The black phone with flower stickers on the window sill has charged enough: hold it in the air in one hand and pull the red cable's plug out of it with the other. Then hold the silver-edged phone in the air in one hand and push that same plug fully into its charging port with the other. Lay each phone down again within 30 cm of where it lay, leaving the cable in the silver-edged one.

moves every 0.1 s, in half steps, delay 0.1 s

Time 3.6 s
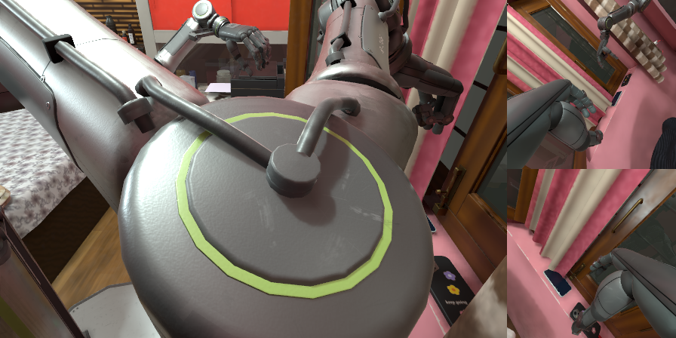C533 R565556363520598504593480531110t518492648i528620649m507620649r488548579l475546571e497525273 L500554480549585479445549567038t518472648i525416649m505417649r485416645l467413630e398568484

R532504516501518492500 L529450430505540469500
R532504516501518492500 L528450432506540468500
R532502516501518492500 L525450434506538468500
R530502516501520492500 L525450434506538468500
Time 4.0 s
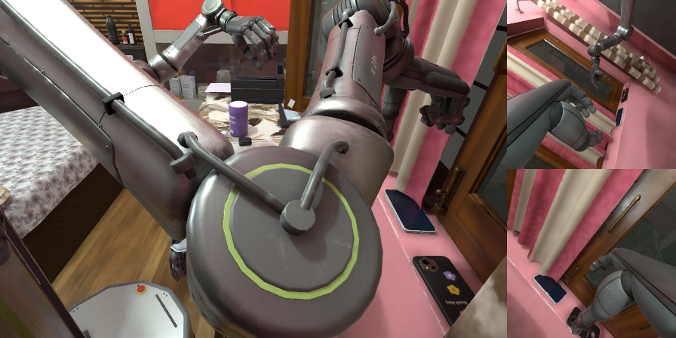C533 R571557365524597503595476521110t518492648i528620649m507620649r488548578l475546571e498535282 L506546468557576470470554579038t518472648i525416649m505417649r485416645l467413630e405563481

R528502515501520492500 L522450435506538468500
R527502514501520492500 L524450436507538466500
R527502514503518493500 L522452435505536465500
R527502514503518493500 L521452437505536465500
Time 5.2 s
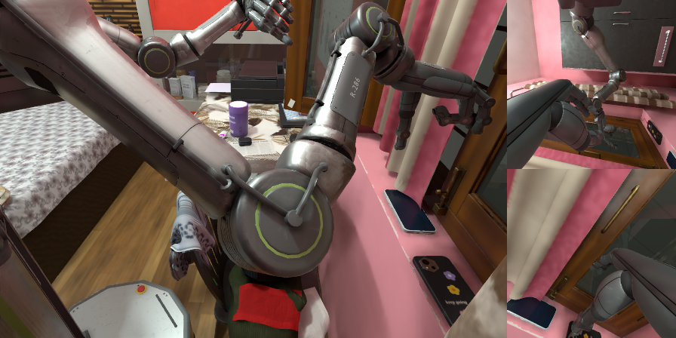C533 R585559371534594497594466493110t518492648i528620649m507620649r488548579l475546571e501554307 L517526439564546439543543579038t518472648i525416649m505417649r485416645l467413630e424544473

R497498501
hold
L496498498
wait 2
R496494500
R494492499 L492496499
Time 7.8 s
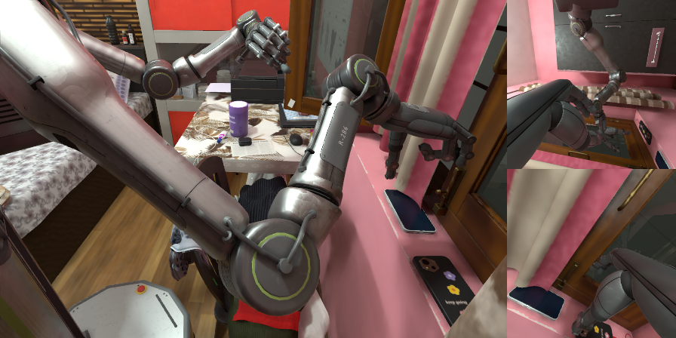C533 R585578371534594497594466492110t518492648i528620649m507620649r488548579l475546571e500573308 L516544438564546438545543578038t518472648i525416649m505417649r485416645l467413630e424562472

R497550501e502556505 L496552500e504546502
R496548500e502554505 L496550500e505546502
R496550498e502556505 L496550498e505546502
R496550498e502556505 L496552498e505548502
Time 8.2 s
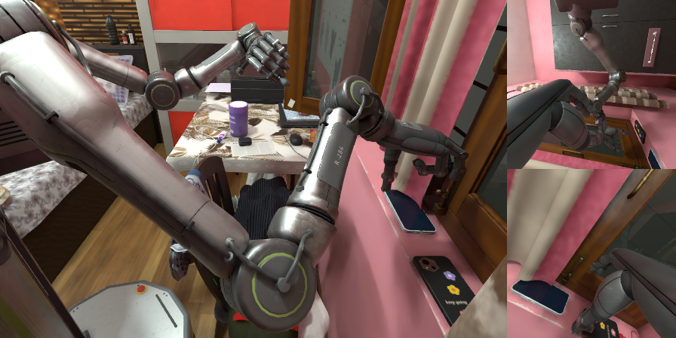C533 R585586371534594497594466492110t518492648i528620649m507620649r488548579l475546571e500582308 L516553438564546438545543578038t518472648i525416649m505417649r485416645l467413630e424570472

R498552499e502558505 L496552500e505548502
R497554501e501558507 L496554500e504550502
R497552501e499558506 L496554500e503548503
R496548500e502556505 L496550500e504546502
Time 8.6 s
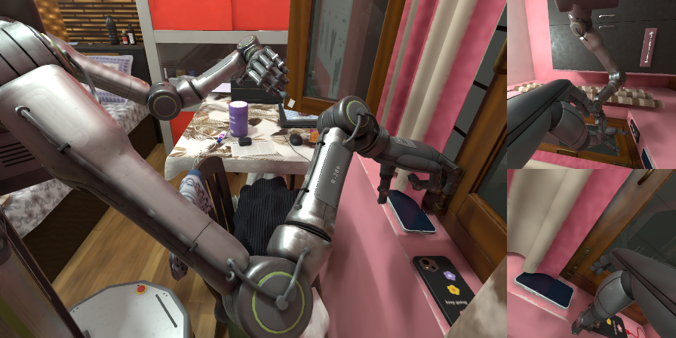C533 R585595371534594497594466492110t518492648i528620649m507620649r488548579l475546571e500590308 L516562438564546438545543578038t518472648i525416649m505417649r485416645l467413630e424579472

R496548500e502556505 L496550500e505546502
R496548498e502556505 L496550498e505546502
R498544499e504554506 L496546500e505544504
R498534499e506544505 L496536500e506538505
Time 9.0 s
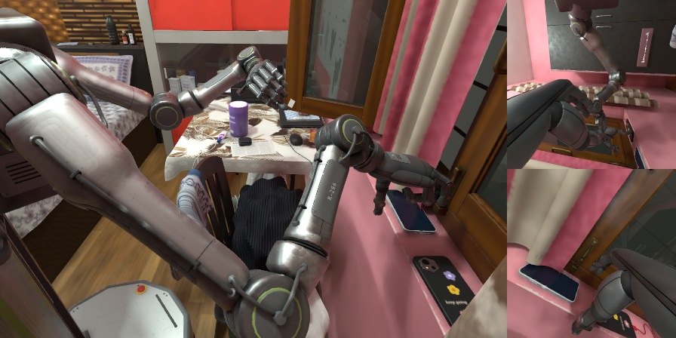C533 R584603371534594497594466492110t518492648i528620649m507620649r488548579l475546571e500599308 L516570438564546438545543578038t518472648i525416649m505417649r485416645l467413630e424588472

R497522501e506530505 L496522500e506524505
hold
hold
hold
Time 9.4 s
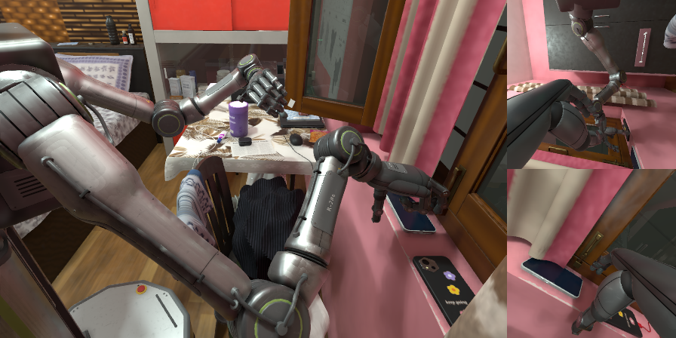C533 R585608371534594497594466492110t518492648i528620649m507620649r488548579l475546571e501604308 L516575438564546438545543578038t518472648i525416649m505417649r485416645l467413630e424594473

R497500501
R505514502
R516528507
R527550512
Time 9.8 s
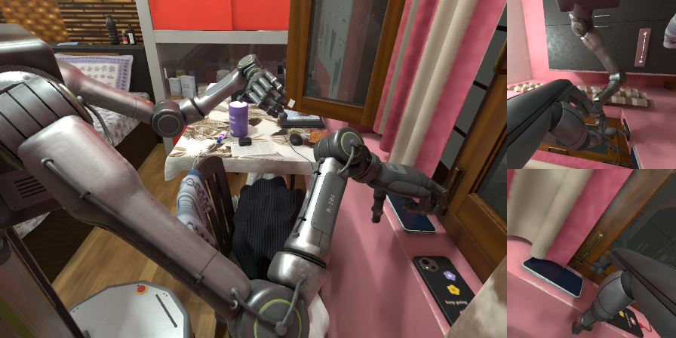C533 R585609372534594497594466492110t518492648i528620649m507620649r488548579l475546571e501605308 L516575438564546438545543578038t518472648i525416649m505417649r485416645l467413630e424594473

R536564518500498500500
R536572518
R531568514501498498500
R520558509501498498500
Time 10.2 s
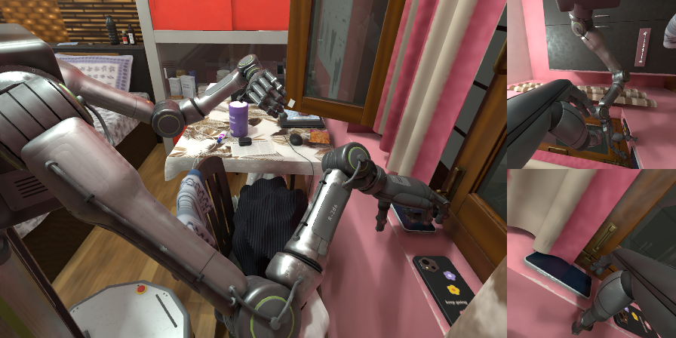C533 R591619374533594497594466493110t518492648i528620649m507620649r488548579l475546571e499609313 L516575438564546438545543579038t518472648i525416649m505417649r485416645l467413630e424594473

R511546505
R504534502
R500526500
hold
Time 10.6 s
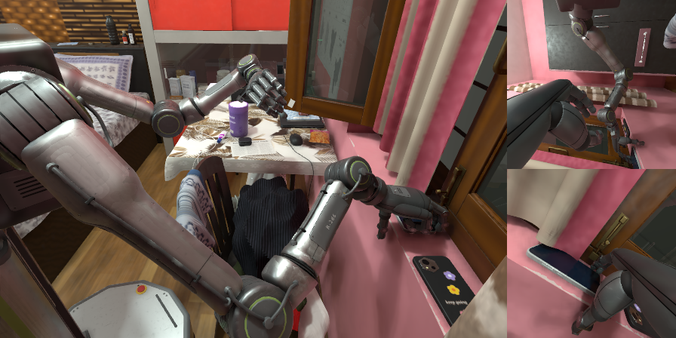C533 R594626375535594498594465494112t518492648i528623648m507621649r488548579l475546571e496613315 L516575438564546438545543579038t518472648i525416649m505417649r485416645l467413630e424594473

R497512501i500496501
Ri500495501
Ri500495501m501498500
Ri500495501
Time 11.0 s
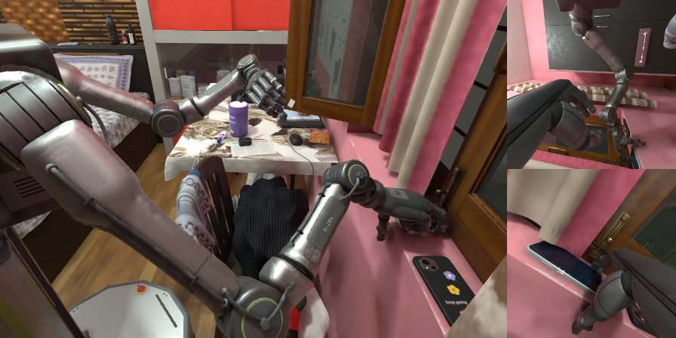C533 R594628375536593498593464494111t518492648i528621649m507621649r488548579l475546571e495614316 L516575438564546438545543578038t518472648i525416649m505417649r485416645l467413630e424594473

Rm501497501
hold
Rm501496501
Ri500496501
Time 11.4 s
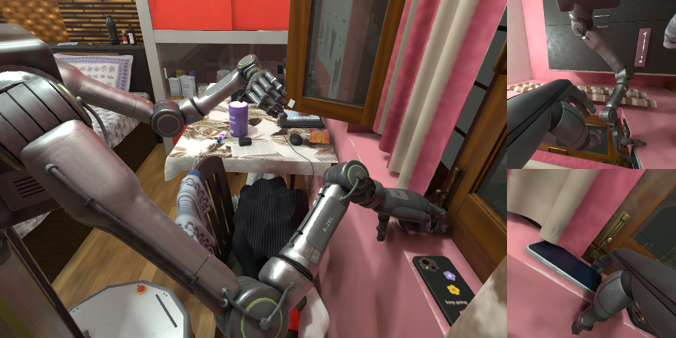C533 R594628375536593497593464493111t518492648i528620649m507621648r488548579l475546571e495614316 L516575438564546438545543578038t518472648i525416649m505417649r485416645l467413630e424594473

hold
R498504499m502495502
R496500500
R491498500
R484496502
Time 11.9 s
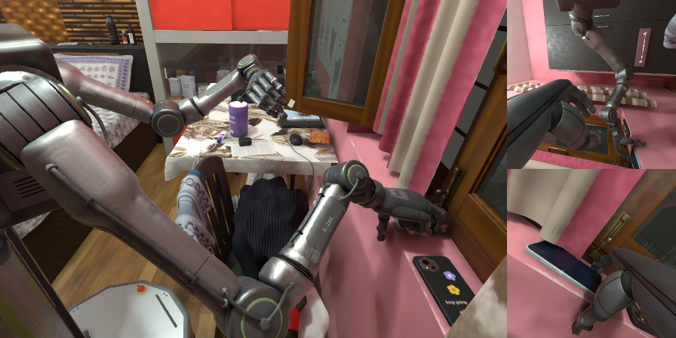C533 R594627375536593497593464493110t518492648i528619649m507621649r488548579l475546571e495614316 L516575438564546438545543579038t518472648i525416649m505417649r485416645l467413630e424594473

R478494501i500498501m501494501
R471494502
R466496502m500494500 L496496500
R464498502
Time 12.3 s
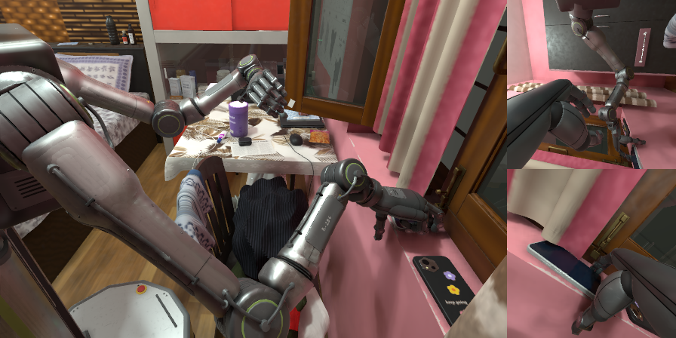C533 R591627375535594498593465494109t518492648i528618650m509619650r488548579l475546571e495614315 L516575438564546438545543578038t518472648i525416649m505417649r485416645l467413630e424594473

R467498501i500499501m499496500
R471500500m499497500
R479500502i500499500m499498500
R487500501i500501500
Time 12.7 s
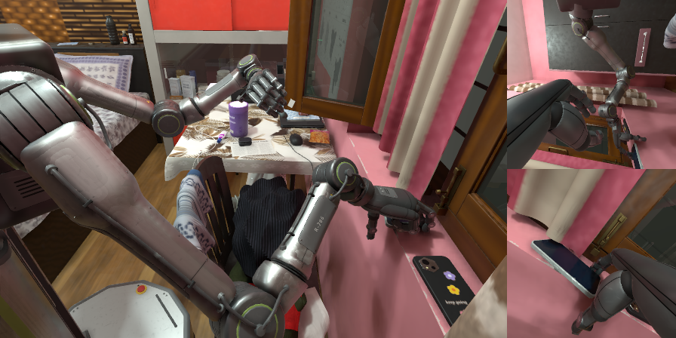C533 R587627375535594498593465494109t518492648i528620650m508618650r488548579l475546571e493616314 L516575438564546438545543578038t518472648i525416649m505417649r485416645l467413630e424594473

Ri500502499
R494500499i501504498m500500499
Ri501504498
Ri501504498m499501500
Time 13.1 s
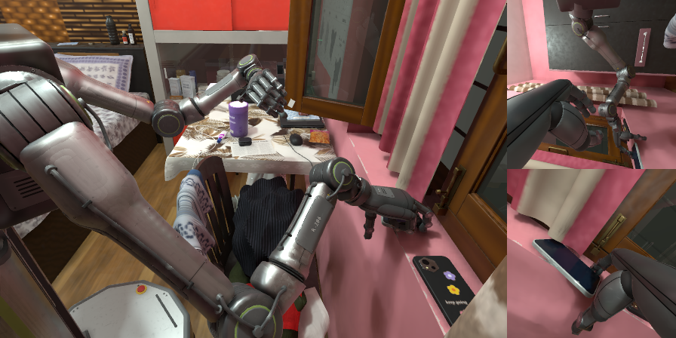C533 R585627376535594498593465494108t518492648i528619650m508617649r488548579l475546571e492616314 L516575438564546438545543578038t518472648i525416649m505417649r485416645l467413630e424594473

Ri501505497
Ri501507496
Ri501509495m500501500
R498498499i500503498m500498500
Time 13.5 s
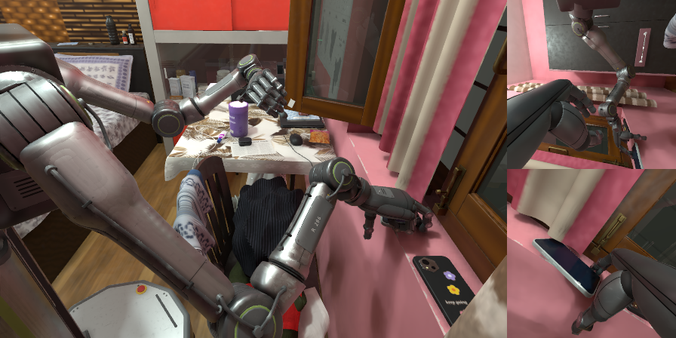C533 R585627376535594498594465494110t518492648i529622649m507619649r488548579l475546571e492616314 L516575438564546438545543578038t518472648i525416649m505417649r485416645l467413630e424594473

R503498499t500504500i499494501m500495500
R508496501i499488503
R514494508501506507500i499489502
R515490515503510512500i500496501m500499501
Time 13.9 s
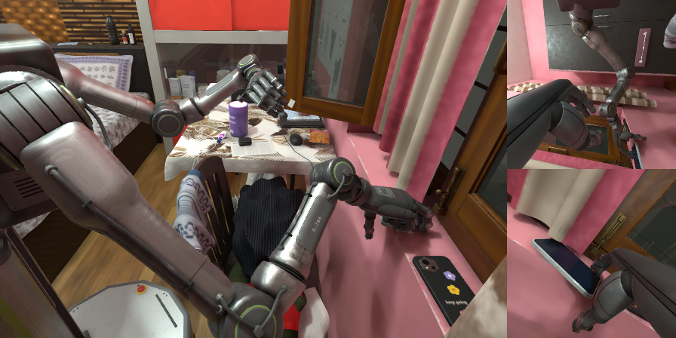C533 R586627376535594498594465494105t518496649i528619648m507617649r488548579l475546571e492616314 L516575438564546438545543578038t518472648i525416649m505417649r485416645l467413630e424594473

R515488524504518520500t500504501i500496501m501496501r500500499l500500499
R515486531505522524500t500511501i500493501m501493500r500500497l501500497
R513486534506524527500t500517501i500490501m501490500r500500496
R511486535505524528500t500515501m500490500l501501497
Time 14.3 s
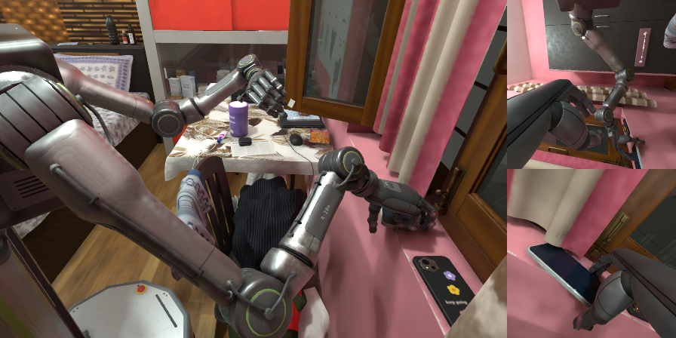C533 R588625378527596497595473485095t518500649i528612650m507614649r488548577l475546570e498613321 L516575438564546438545543579038t518472648i525416649m505417649r485416645l467413630e424594473

R508486536507524529500t500492498i500505499m501501500r500500502l500500502
R506486536505524528500t500485498i500508499m501504501l500500502
R502490529505520524500i500509499m501505501
R497492521t500494499i500503500m501503501r500500502l500500501
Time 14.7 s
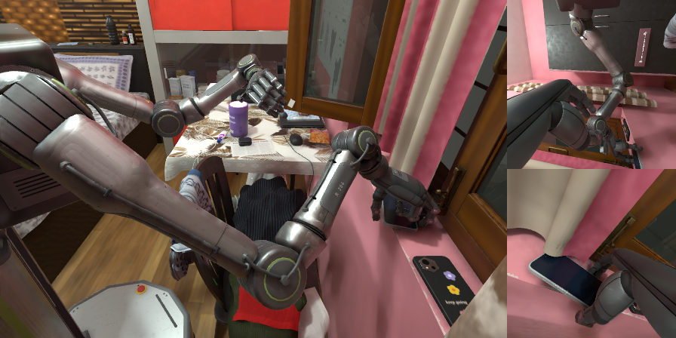C533 R590623383512599498595487472092t518503649i528612649m507612648r488548577l475546570e505608333 L516575438564546439545543579038t518472648i525416649m505417649r485416645l467413630e424594473

R495496511502506510500t500499500i500499500r500500501 L496498498
Rt500501500
Rm502498500
hold
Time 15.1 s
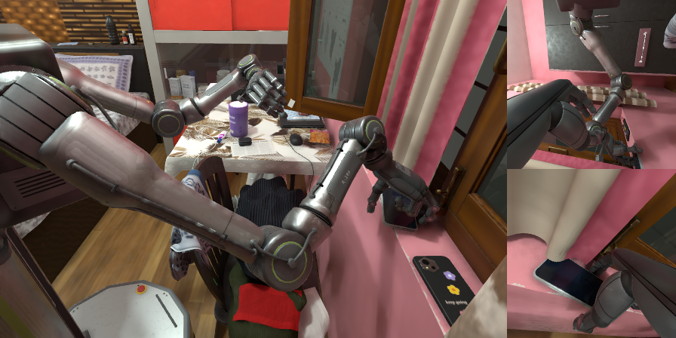C533 R590622386506600498594494466101t518497648i528613649m507617649r488548579l474546571e507605338 L516575438564546438545543579038t518472648i525416649m505417649r485416645l467413630e424594473

Rm501496500
Rm501496501
Rt500503500i500498500m500497501
Rt500506500i500495500m500494500
Rt500506500m499495500
Rt500506500i500495500
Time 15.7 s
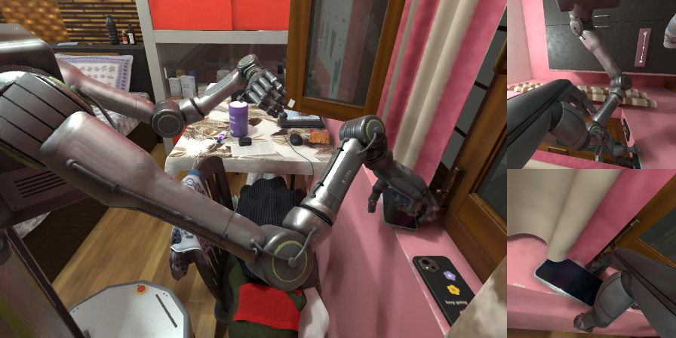C533 R590622386506600498594494466095t518500648i528611649m508616649r488548579l474546571e507605338 L516575438564546438545543578038t518472648i525416649m505417649r485416645l467413630e424594473

Rt500505500i500501500m500494500
Rt500505500
Rt500505500
Rt500505500m500494501
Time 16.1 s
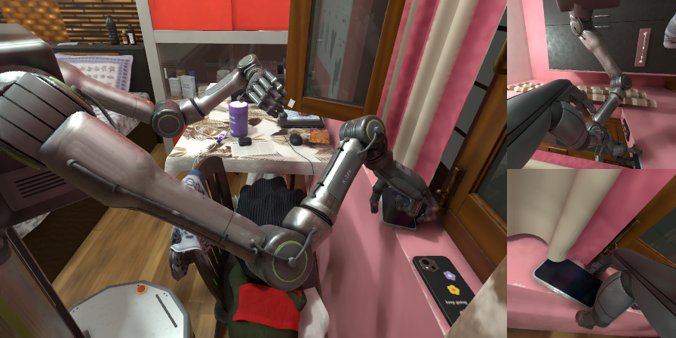C533 R590622386505600498594494466086t518507648i528610649m508612648r488548579l474546571e507605338 L516575438564546438545543579038t518472648i525416649m505417649r485416645l467413630e424594473

Rt500505500
Rt500504500
Rt500504500
Rt500504500m500495500
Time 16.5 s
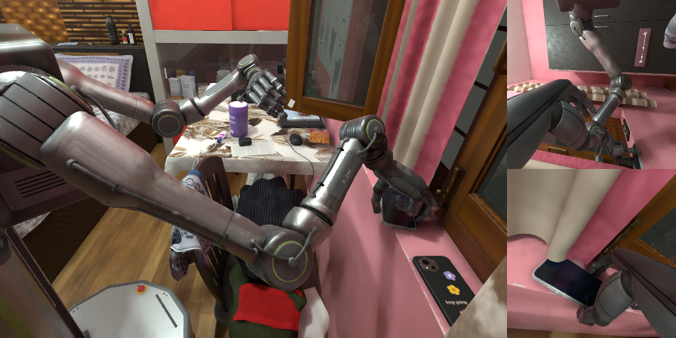C533 R590622386506600498594494466080t518513648i528611649m508610649r488548579l474546571e507605338 L516575438564546438545543579038t518472648i525416649m505417649r485416645l467413630e424594473

Rt500499500
hold
Rm500495500
hold
Rm500495500
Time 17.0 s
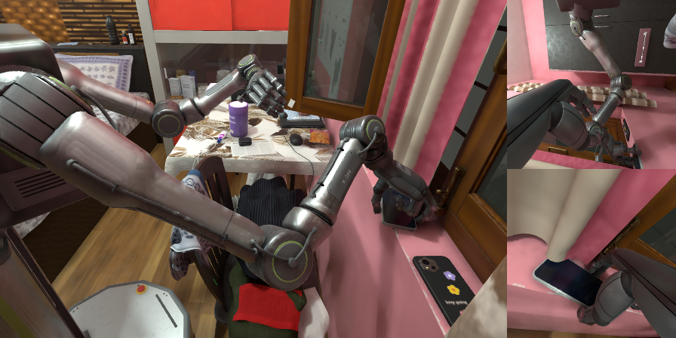C533 R590622386506600498594494466079t518513648i528611649m508609649r488548579l474546571e507605338 L516575438564546438545543578038t518472648i525416649m505417649r485416645l467413630e424594473

hold
Rm499495500
hold
Rm500495500
hold
Rm500495500
Rt500505500i500497500m500497500
Rt501520498i500489501m499490500r500501497l501501498
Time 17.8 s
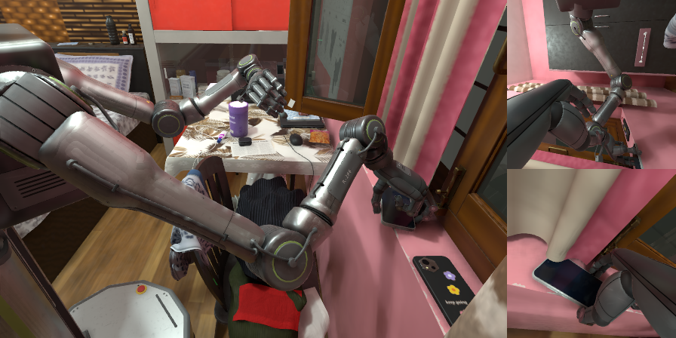C533 R590622386506600498594494466079t518512648i528610649m508607648r488548579l474546571e507605338 L516575438564546438545543579038t518472648i525416649m505417649r485416645l467413630e424594473

Rt502534494i499483500m499483498r500500496l501501497
Rt502536492i499482500m499479497
Rt502536492i499480499m500477497r500500497l501500497
Rm500476497r500500497l501500497
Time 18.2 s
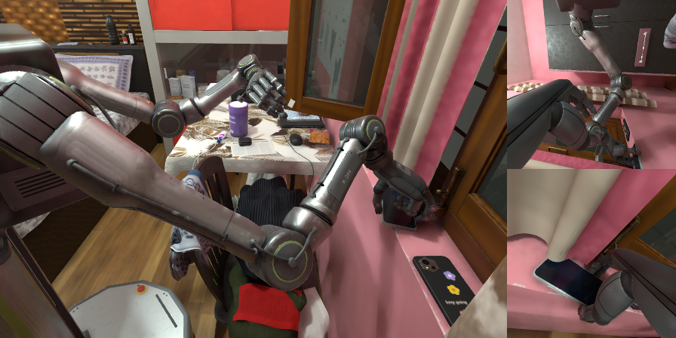C533 R590622386506600498594494466072t518517648i528607649m507607648r488548575l475547568e507605338 L516575438564546438545543578038t518472648i525416649m505417649r485416645l467413630e424594473

Rr500500497
Rm499477497r500501497l500500497
Rt503537491r500501497
Rr500501497l500501497
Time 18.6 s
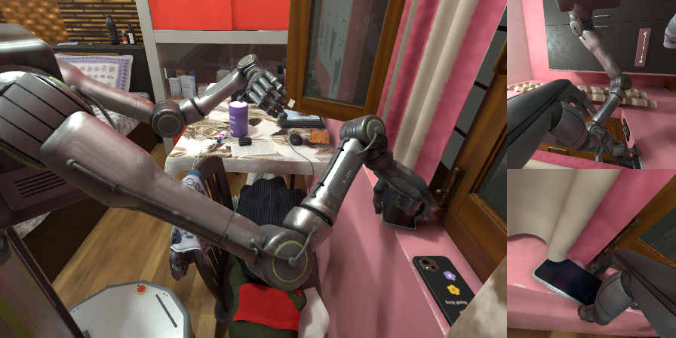C533 R590622386505600498594494466072t518516648i528606649m508606648r489548571l475547564e507605338 L516575438564546438545543578038t518472648i525416649m505417649r485416645l467413630e424594473

R494500499r499501497
R485498493
R473494486r499501498l500501499
R452492474
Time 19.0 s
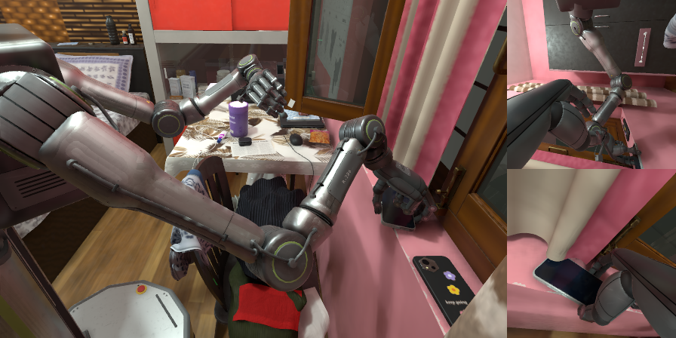C533 R589622386505600498594495466072t519517648i528606649m508606649r488549568l475548562e507605338 L516575438564546438545543578038t518472648i525416649m505417649r485416645l467413630e424594473

R433490468
R420490462t502537491r500502499l500501499
R420490464
R435490478502496495500
